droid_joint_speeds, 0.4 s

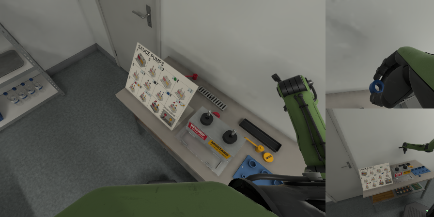R joints 7 47 89 -92 79, 434 -576 291, -4 -18 -98, 10 -98 17, 25, tips 15 26 125, 24 66 126, 7 66 126, -10 41 63. Torso joints 917. Base. Camera 120 -2 875, 50 -2 -87, -4 -100 0

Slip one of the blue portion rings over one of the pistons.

[-0.13, -0.05, 0.30, -0.10, -0.04, 0.90, 0.000, -0.001, -0.001, -0.002, -0.003, 0.000, 0.000, 0.000, 0.000, 0.000, 0.000, -0.003, 0.000, 0.000, 0.000, 0.000]
